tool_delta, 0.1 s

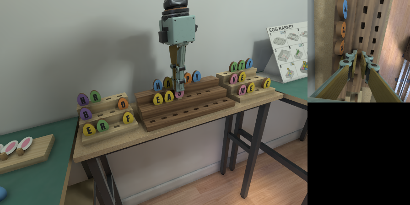R 75 225 588, 0 100 0, 32 0 -95, 10. Base. Camera 1144, -5 44 89, 99 11 0

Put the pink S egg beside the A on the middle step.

R500500505500500500490 B500500500
